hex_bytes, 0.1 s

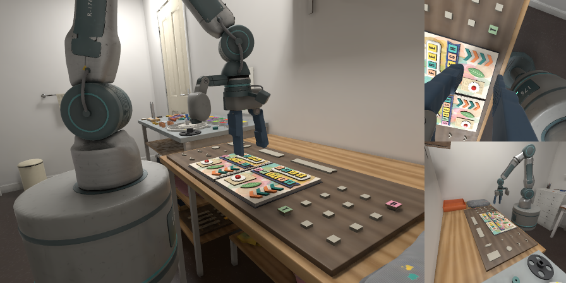R 59 164 586, 0 100 0, -88 0 -48, 60. Camera 319, -2 23 97, 100 7 0

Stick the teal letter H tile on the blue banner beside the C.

done
